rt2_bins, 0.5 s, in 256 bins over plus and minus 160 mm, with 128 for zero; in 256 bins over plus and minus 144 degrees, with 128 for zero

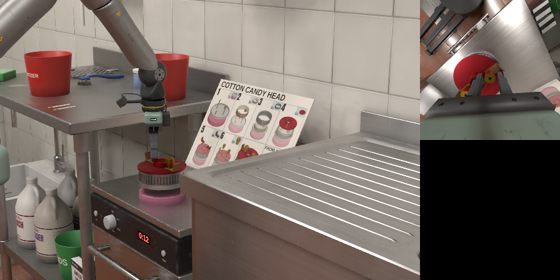R 533 -118 123, 0 0 -100, 54 84 0, 33. Base. Camera -477 -1713 661, 58 77 -26, 80 -60 -1

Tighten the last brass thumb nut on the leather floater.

0 127 128 128 128 128 127 228 128 128 128
